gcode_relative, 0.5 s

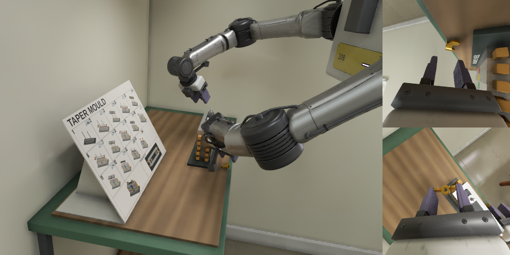R 442 -390 195, -54 -37 -76, -74 64 21, 41. L 340 -170 62, -41 -49 -77, 77 -64 0, 38. Base. Camera 532 766 542, -5 -92 -38, -100 2 8

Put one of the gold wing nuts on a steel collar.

T1 G91 G1 X-4.1 Y3.8 Z4.0 A-18.4 B3.2 C-13.5 S28.4
